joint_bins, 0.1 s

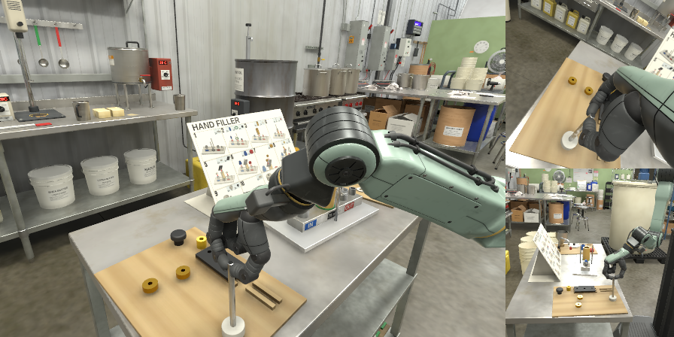R joints -59 5 108 -26 -85 58, 413 405 127, 0 17 -98, 100 0 0, 0, tips 22 42 128, 25 65 131, 8 53 81, -13 49 73. Torso joints 789. Base. Camera 121 613 437, 71 -60 -36, -64 -77 3

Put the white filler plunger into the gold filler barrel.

129 129 132 129 124 125 0 128 128 128 128 127 128 128 128 126 128 129 127 128 128 128 128
